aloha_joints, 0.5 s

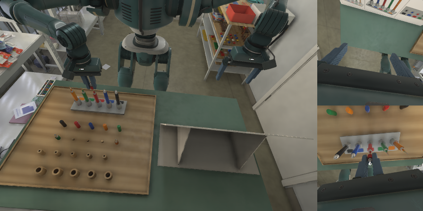R joints 94 43 -93 107 -87 89 -125, 436 -163 961, 0 0 -100, 17 -99 0, 13. L joints -18 117 18 107 114 -81 24, 393 396 1043, 0 0 -100, 0 -100 0, 110. Torso joints 382. Base. Camera 842 98 1420, -60 3 -80, -7 99 9
[-0.318, 2.048, 0.319, 1.876, 1.995, -1.408, 0.423, 1.00, 1.647, 0.746, -1.628, 1.876, -1.517, 1.554, -2.180, 0.12, 0.382, 0.000, 0.000, 0.000]

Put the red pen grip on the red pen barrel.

[-0.316, 2.049, 0.320, 1.874, 1.998, -1.412, 0.422, 1.00, 1.619, 0.743, -1.670, 1.875, -1.556, 1.503, -2.555, 0.00, 0.380, 0.000, 0.000, 0.000]
